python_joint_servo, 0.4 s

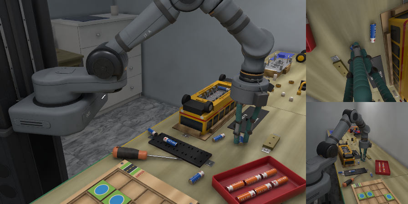R joints -11 6 42 90 -15 56 89, 622 72 17, -1 0 -100, -99 15 1, 22. Torso joints 658. Base. Camera 467 -644 461, -16 89 -42, 98 17 0
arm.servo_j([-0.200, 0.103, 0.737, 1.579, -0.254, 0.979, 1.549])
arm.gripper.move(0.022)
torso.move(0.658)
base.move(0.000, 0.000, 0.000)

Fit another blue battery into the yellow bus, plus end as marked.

arm.servo_j([-0.196, 0.098, 0.697, 1.558, -0.276, 1.050, 1.529])
arm.gripper.move(0.000)
